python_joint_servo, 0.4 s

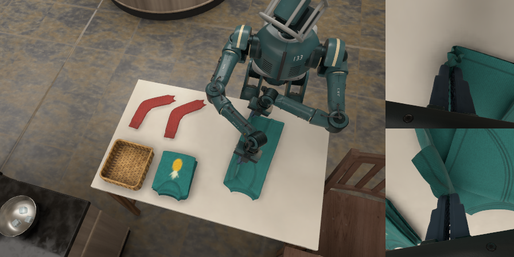R joints 90 10 -84 62 72 -101 57, 584 -87 105, 13 -24 -96, 14 96 -23, 4. L joints 81 12 -89 117 -102 76 -81, 292 -82 45, -2 -29 -96, 10 95 -29, 5. Torso joints 305. Base. Camera 1095 -58 1407, -42 -20 -88, -28 96 -8
right.servo_j([1.565, 0.170, -1.472, 1.089, 1.259, -1.765, 1.003])
right.gripper.move(0.004)
left.servo_j([1.413, 0.206, -1.561, 2.039, -1.775, 1.333, -1.405])
left.gripper.move(0.005)
torso.move(0.305)
base.move(0.000, 0.000, 0.000)

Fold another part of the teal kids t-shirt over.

right.servo_j([1.548, 0.016, -1.509, 0.947, 1.200, -1.751, 1.027])
left.servo_j([1.378, 0.295, -1.559, 2.096, -1.809, 1.272, -1.438])
